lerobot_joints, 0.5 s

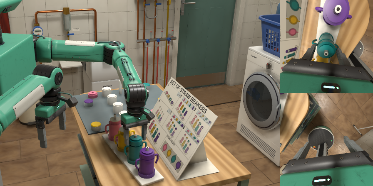R joints 99 68 -81 140 -75 98 -94, 362 -269 270, 0 0 -100, -21 -98 0, 110. L joints 87 14 -96 84 88 -82 -164, 608 -19 116, 0 -1 -100, -82 -57 1, 68. Torso joints 653. Base. Camera 736 -1224 873, -8 91 -41, 99 10 2
{"right_j1.pos": 98.9, "right_j2.pos": 67.8, "right_j3.pos": -81.2, "right_j4.pos": 140.3, "right_j5.pos": -74.9, "right_j6.pos": 98.3, "right_j7.pos": -94.2, "right_grip.pos": 100, "left_j1.pos": 87.5, "left_j2.pos": 13.6, "left_j3.pos": -96.3, "left_j4.pos": 84.0, "left_j5.pos": 88.2, "left_j6.pos": -82.1, "left_j7.pos": -164.3, "left_grip.pos": 62, "t1.pos": 652.5, "forward.pos": 0.0, "left.pos": 0.0, "turn_left.pos": 0.0}

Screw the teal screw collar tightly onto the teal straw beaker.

{"right_j1.pos": 99.5, "right_j2.pos": 67.6, "right_j3.pos": -80.8, "right_j4.pos": 140.1, "right_j5.pos": -74.1, "right_j6.pos": 98.8, "right_j7.pos": -94.2, "right_grip.pos": 100, "left_j1.pos": 88.5, "left_j2.pos": 13.6, "left_j3.pos": -96.2, "left_j4.pos": 84.2, "left_j5.pos": 89.0, "left_j6.pos": -82.5, "left_j7.pos": -123.7, "left_grip.pos": 62, "t1.pos": 647.1, "forward.pos": 0.0, "left.pos": 0.0, "turn_left.pos": 0.0}
